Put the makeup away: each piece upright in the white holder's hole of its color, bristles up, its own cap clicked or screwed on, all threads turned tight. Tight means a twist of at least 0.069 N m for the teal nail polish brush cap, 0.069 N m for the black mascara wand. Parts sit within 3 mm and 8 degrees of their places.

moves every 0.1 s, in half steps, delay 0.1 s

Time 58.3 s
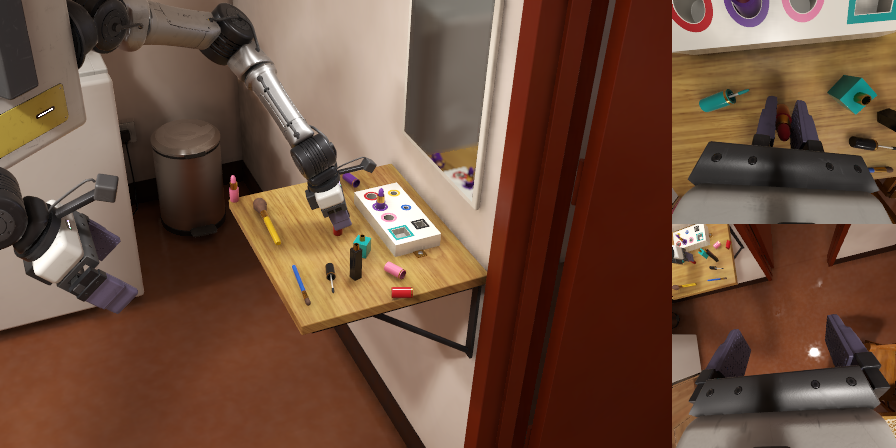C536 R434675469562573528538504407094e338684436 L504785651534594504513500401020e441697697

L512446516500498500500
L525430534500496500500
L544432558500490500500
L555450575499482502500
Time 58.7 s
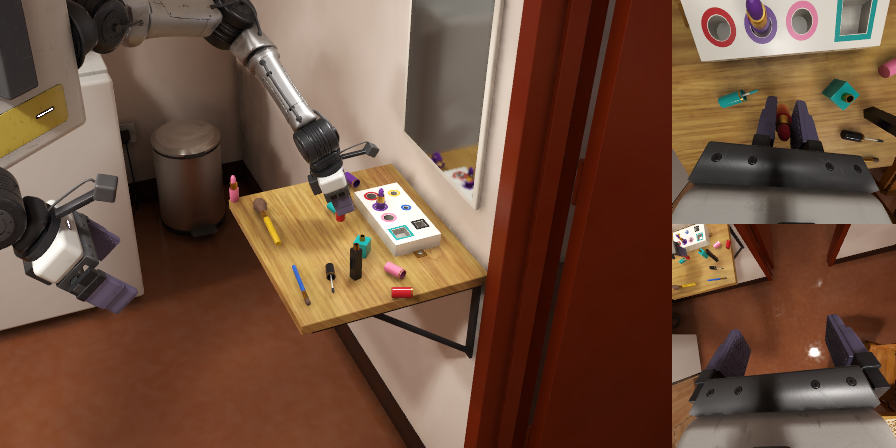C536 R434675469562573528538504407094e338684436 L506777653534594505514500401020e443687701

L562472583499476502500
L560490582500474500500
L549514565501476498500
L533532545501480498500
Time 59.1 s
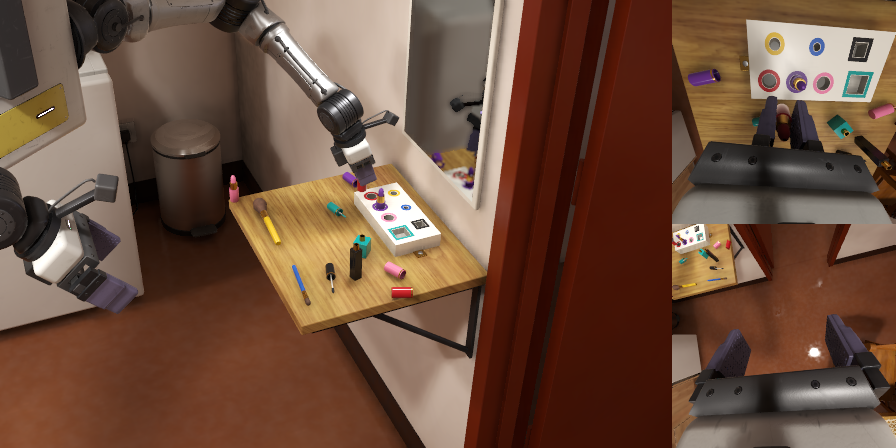C536 R434675469562573528538504407094e338684436 L519768670532594510529500404020e445681701

L515536522500488500500
L503530506e494534490
L499518502
L497510501
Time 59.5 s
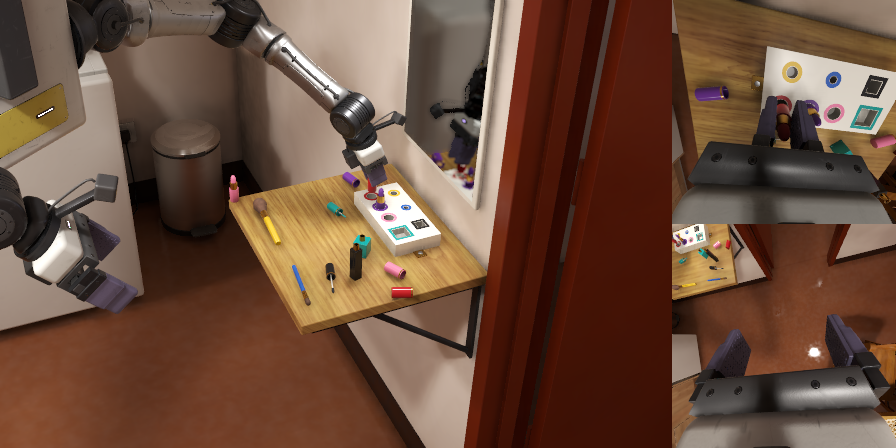C536 R434675469562573528538504407094e338684436 L524774676531594512538499408020e445689699

hold
hold
hold
L503504499
